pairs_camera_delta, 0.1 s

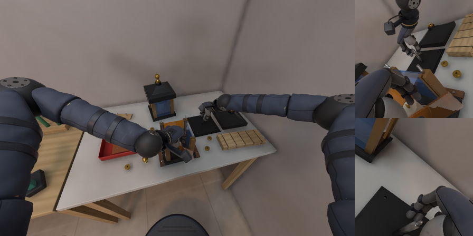R 167 -8 740, -1 68 73, -27 -71 65, 26, tips 15 26 125, 24 67 126, 6 68 126, -10 40 66, -21 39 59. L 10 114 523, 13 60 79, -46 74 -49, 25, tips 15 -27 124, 23 -67 125, 6 -67 125, -10 -40 66, -21 -39 60. Base. Head 0 45. Camera 590, 0 -71 -71

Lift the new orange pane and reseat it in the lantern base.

R: position x=+0 y=+0 z=+0 grip=+1 thumb thumb_x=+0 thumb_y=+0 thumb_z=+0 index index_x=+0 index_y=+0 index_z=+0 middle middle_x=+0 middle_y=+0 middle_z=+0 ring ring_x=+0 ring_y=+0 ring_z=+0 little little_x=+0 little_y=+0 little_z=+0 | L: position x=+2 y=+10 z=+12 rotation rx=+0.1 ry=+0.0 rz=+0.0 grip=+1 thumb thumb_x=+0 thumb_y=+0 thumb_z=+0 index index_x=+0 index_y=+0 index_z=+0 middle middle_x=+0 middle_y=+0 middle_z=+0 ring ring_x=-1 ring_y=+0 ring_z=+0 little little_x=+0 little_y=+0 little_z=+0 | base forward=+0 left=+0 turn_left=+0.0 | head pan=+0.0 tilt=+0.1
